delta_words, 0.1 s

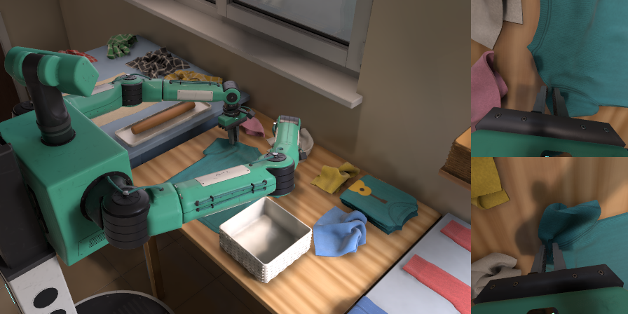R 166 1086 1283, -5 100 5, -73 0 -68, 14. L -8 1081 1473, 5 100 -6, -73 0 -68, 14. Base. Camera 1114, 0 62 78, 100 0 0

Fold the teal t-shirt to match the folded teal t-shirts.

R right 1 up 11 away 2 open 16 L right 2 up 10 away 1 tipaway 0 open 16 B500500500
